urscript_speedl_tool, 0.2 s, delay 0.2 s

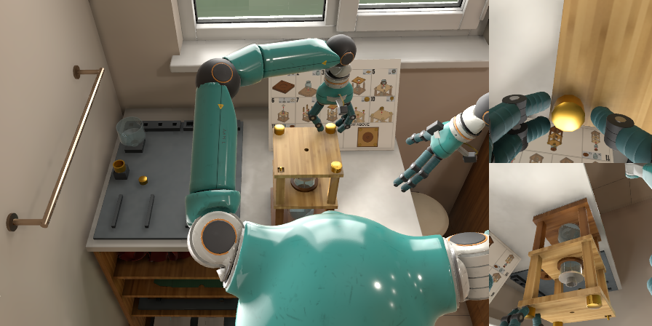R 354 838 764, -51 84 19, -35 0 -94, 126, tips 0 -75 146, 12 74 147, -12 74 147. L 195 864 921, 0 100 2, -100 1 -9, 33, tips 0 26 146, 12 -24 146, -12 -24 146. Base. Camera 1971, -3 74 68, 100 4 0

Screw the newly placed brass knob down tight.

speedl(in_tool([0.000, 0.000, 0.000, 0.00, 0.00, 0.00]), a=5) # right
rq_move(0) # right
set_thumb([0.000, 0.000, 0.000]) # right
set_index([0.000, 0.000, 0.000]) # right
set_middle([0.000, 0.000, 0.000]) # right
speedl(in_tool([0.000, 0.000, 0.000, 0.00, 0.00, -0.01]), a=5) # left
rq_move(195) # left
set_thumb([0.000, -0.012, 0.000]) # left
set_index([0.000, 0.011, 0.000]) # left
set_middle([0.000, 0.014, 0.000]) # left
set_base([0.000, 0.000, 0.00])
